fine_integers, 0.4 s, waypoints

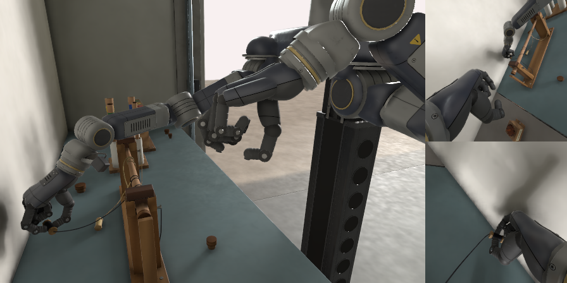R 737 34 62, 9 1 -100, 92 37 9, 2, tips 18 34 106, 19 57 108, 6 45 63, -10 42 56, -22 42 51. L 431 319 300, 23 5 -97, -79 59 -16, 15, tips 17 -26 106, 17 -68 108, 6 -43 74, -10 -40 66, -22 -39 60. Base. Camera 584 643 449, -34 -88 -33, -93 36 0
73737,3353,6246,17231,25463,914,185,1801,3408,10591,1876,5724,10812,619,4463,6263,-975,4196,5605,-2208,4202,5081,43127,31949,29968,-13252,25903,-920,1497,1719,-2588,10645,1735,-6839,10750,609,-4330,7407,-1009,-4049,6598,-2159,-3876,5986,0,0,0

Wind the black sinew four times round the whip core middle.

70861,3398,16045,19039,24943,39,0,1804,4215,10185,1973,4822,10341,621,4468,6258,-983,4212,5595,-2145,4112,5134,43132,32049,29962,-13273,25915,-853,1506,1727,-2514,10667,1723,-6890,10752,619,-4262,7333,-1013,-4056,6575,-2112,-3922,5943,36,25,-3
